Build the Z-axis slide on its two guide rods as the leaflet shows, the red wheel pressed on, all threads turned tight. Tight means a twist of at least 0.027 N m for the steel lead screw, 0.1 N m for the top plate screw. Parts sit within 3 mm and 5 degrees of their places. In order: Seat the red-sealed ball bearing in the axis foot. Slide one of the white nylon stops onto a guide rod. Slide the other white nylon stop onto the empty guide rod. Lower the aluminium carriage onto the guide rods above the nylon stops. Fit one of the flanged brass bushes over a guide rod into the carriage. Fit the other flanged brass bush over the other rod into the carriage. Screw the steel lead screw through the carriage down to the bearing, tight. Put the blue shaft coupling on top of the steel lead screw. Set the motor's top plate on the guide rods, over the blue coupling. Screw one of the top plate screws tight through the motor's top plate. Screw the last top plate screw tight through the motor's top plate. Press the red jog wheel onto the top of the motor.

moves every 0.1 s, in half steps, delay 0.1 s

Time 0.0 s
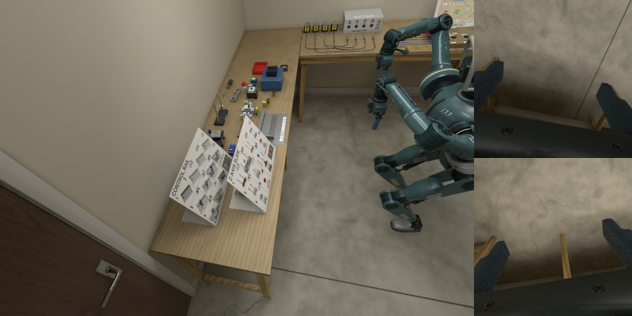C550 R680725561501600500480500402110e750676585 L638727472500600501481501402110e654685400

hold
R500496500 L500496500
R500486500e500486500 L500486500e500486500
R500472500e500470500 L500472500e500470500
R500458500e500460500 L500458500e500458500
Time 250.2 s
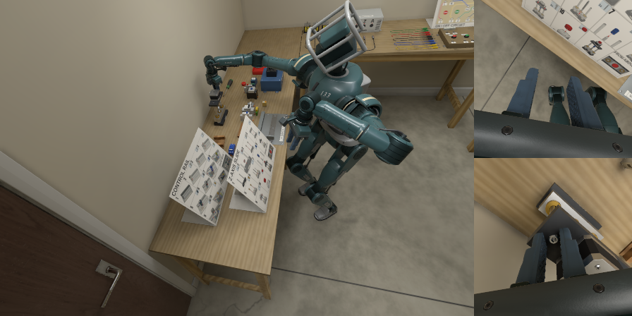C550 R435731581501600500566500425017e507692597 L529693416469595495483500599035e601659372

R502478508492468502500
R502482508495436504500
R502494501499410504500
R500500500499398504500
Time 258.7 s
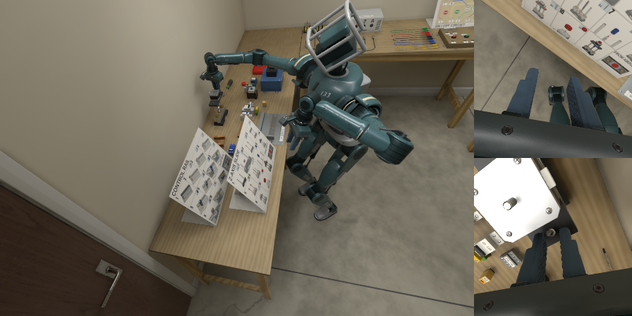C550 R436728582500600496406501534017e508690598 L529693416469595495483500599035e601659372

R500500500499396504500
R500500500501402502500
R500500500501438502500
hold
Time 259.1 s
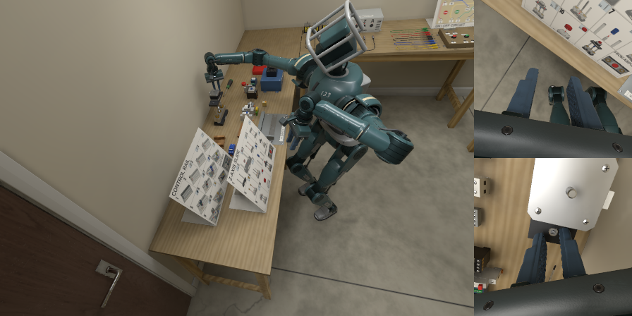C550 R436728582500600496407498463017e508690598 L529693416469595495483500599035e601659372

hold
hold
R498508494
R499516490500500500483
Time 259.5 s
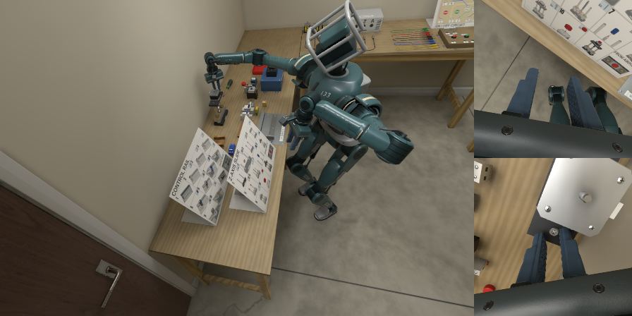C550 R436728582499600496408498460017e508690598 L529693416469595495483500599035e601659372

R500512492e502496499
hold
hold
R498500499500508500500
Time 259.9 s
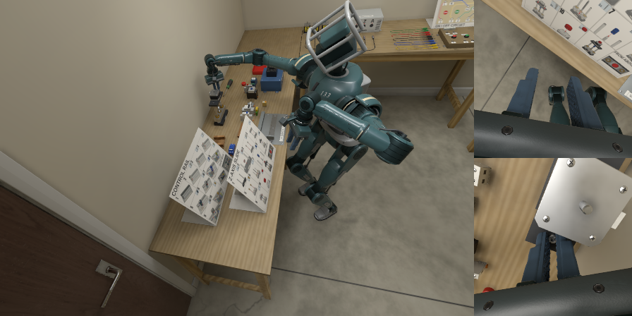C550 R436730581499600496409498460009e508690598 L529693416469595495483500599035e601659372

R498500499499544498500
R498500499499584498500
R500500500501604496500
R500500500499608496500
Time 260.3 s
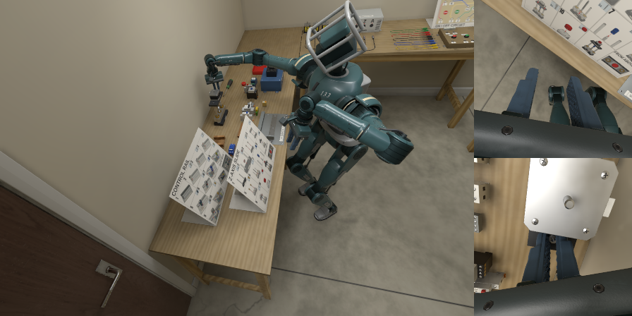C550 R436730581499600496400499500009e508690598 L529693416469595495483500599035e601659372

R499500498499608496500
R499500498499608496500
R499500498499608496500
R499500498499608496500
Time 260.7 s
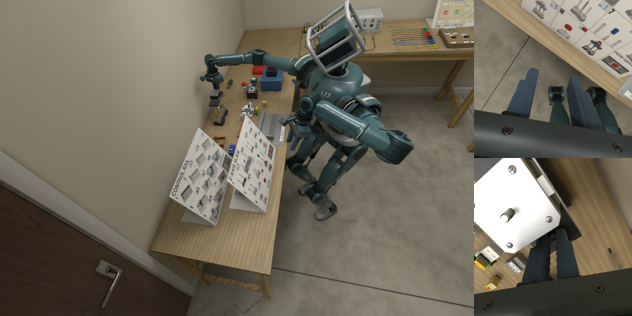C550 R435730581499600496431502572009e508691598 L529693416469595495483500599035e601659372

R499500498499608496500
R499500498498608494500
R499500498499606496500
R499500498499606496500
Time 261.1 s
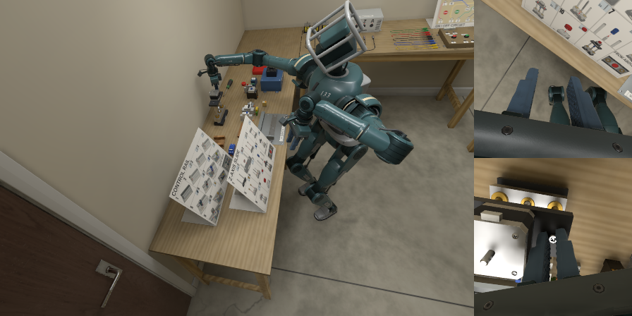C550 R435730581499600497504503600009e508691598 L529693416469595495483500599035e601659372

R499500498499608496500
R499500498499608496500
R499500498499608496500e501498502
R499500498499608496500
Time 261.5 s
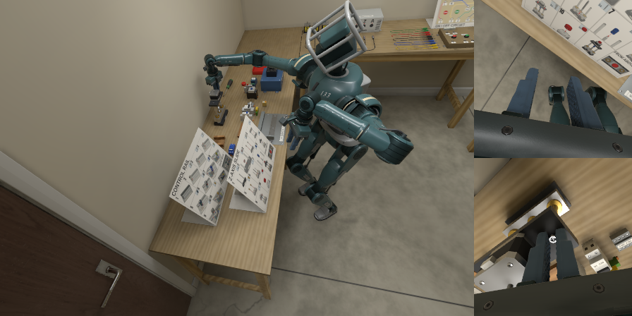C550 R435730581499600497575503567009e508691598 L529693416469595495483500599035e601659372

R499500498499608496500
R499500496499608496500
R499500496499606496500
R499500496499606496500
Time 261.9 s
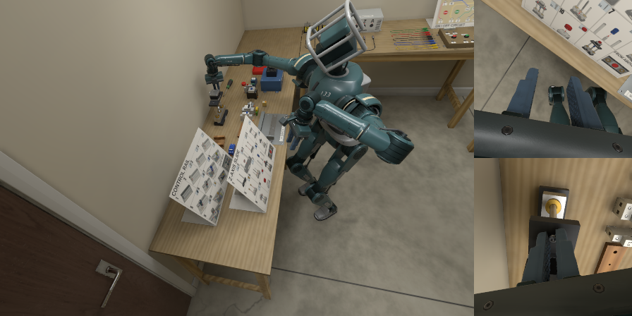C550 R436730581499600496600501492009e508692598 L529693416469595495483500599035e601659372

R499500496499608496500
R499500496499600496510
R499500496499562498508
R500502500499524498500
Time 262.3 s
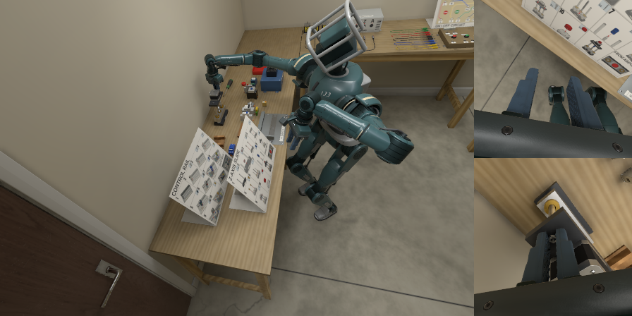C550 R435730580499600497569498427017e508692598 L529693416469595495483500599035e602659372

hold
R499498502500498500500
R499492504500484500500
R500486508501466502500
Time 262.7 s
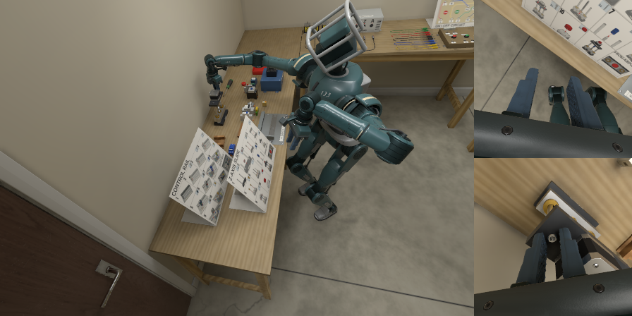C550 R435730581499600497567498425017e507692597 L529693416469595495483500599035e601659372

R502490508499436502500
R501496504501410502500
R501500502501398504500e502492501 Le500502500
R500500500501396504500
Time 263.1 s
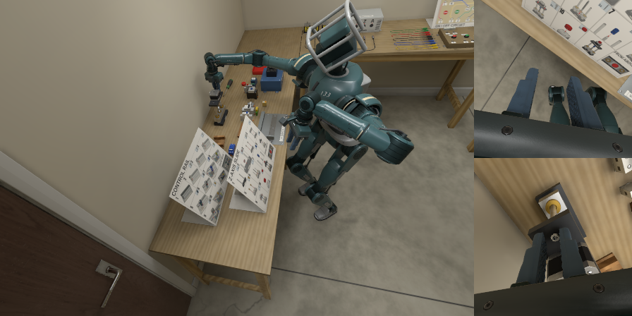C550 R435728582500600496595499469017e508691598 L529693416469595495483500599035e601659372

R500500500499396504500
R500500500499396504500
R500500500501396504500
R500500500501396504500
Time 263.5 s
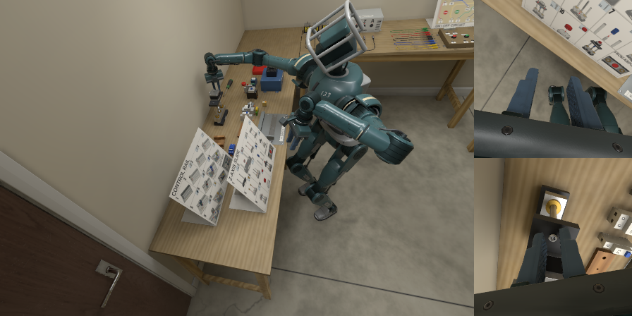C550 R436728582499600496590502545017e508690598 L529693416469595495483500599035e601659372

R500500500501396504500
R500500500501396504500
R500500500499396504500
R500500500499396504500
